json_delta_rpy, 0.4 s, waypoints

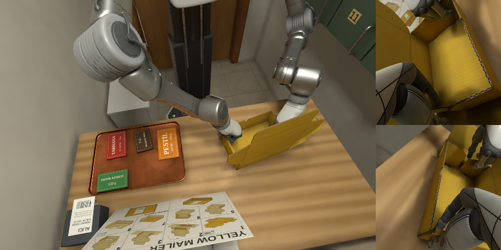R 494 -65 46, -7 -23 -97, 27 93 -24, 0, tips 17 40 134, 18 60 132, 7 49 66, -11 47 59. L 563 176 64, 21 30 -93, -41 89 20, 12, tips 15 -31 134, 17 -71 135, 7 -47 80, -11 -43 71. Base. Camera 807 -281 751, -52 11 -85, 32 94 -7

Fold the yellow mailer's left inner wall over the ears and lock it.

{"right": {"position": {"x": -1.8, "y": -2.1, "z": -7.1}, "rotation": {"roll": 0.1, "pitch": 0.2, "yaw": 0.0}, "thumb": {"thumb_x": 2.8, "thumb_y": 23.0, "thumb_z": -8.9}, "index": {"index_x": 0.6, "index_y": -5.9, "index_z": -1.9}, "middle": {"middle_x": -0.2, "middle_y": -0.6, "middle_z": 3.1}, "ring": {"ring_x": 0.0, "ring_y": -0.4, "ring_z": 0.3}}, "left": {"position": {"x": -12.9, "y": 17.0, "z": 69.0}, "rotation": {"roll": -10.3, "pitch": 5.8, "yaw": 8.6}, "thumb": {"thumb_x": 0.3, "thumb_y": 1.2, "thumb_z": -0.3}, "index": {"index_x": -0.1, "index_y": 0.2, "index_z": 0.0}, "middle": {"middle_x": -0.1, "middle_y": -0.4, "middle_z": -0.1}, "ring": {"ring_x": 0.0, "ring_y": 0.0, "ring_z": 0.1}}, "base": {"forward": 0.0, "left": -0.2, "turn_left": -0.1}}
